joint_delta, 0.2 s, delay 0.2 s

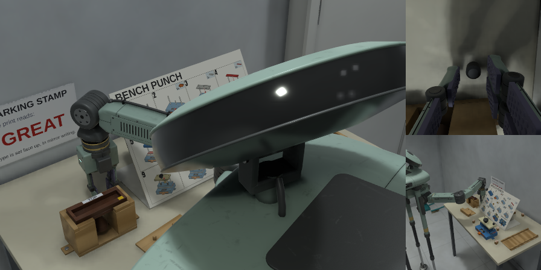R joints 67 96 -86 82 95 -95 -144, 753 -258 835, 0 0 -100, -36 -93 0, 30. Torso joints 590. Base. Camera -39 367 1657, 51 -66 -55, -80 -60 -1

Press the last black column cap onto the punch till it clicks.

R502492492505493510502500 T499 B500500500
